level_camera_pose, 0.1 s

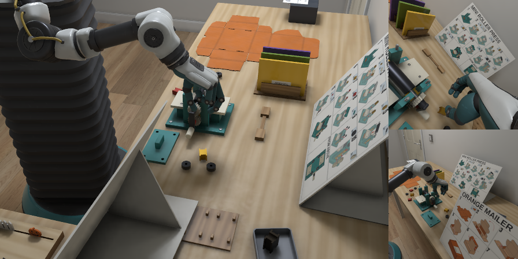R 11 595 863, -2 100 -9, 100 1 -5, 25, tips 15 28 124, 24 68 125, 6 68 125, -10 40 65, -22 39 59. Base. Camera 720, -1 61 79, 100 1 0
R503649466498600491600501495025t500500500i500500500m500500500r500500500l500500500 B500500500

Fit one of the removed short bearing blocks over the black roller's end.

R503660457500600497600500501029t500497500i500501500m500501500
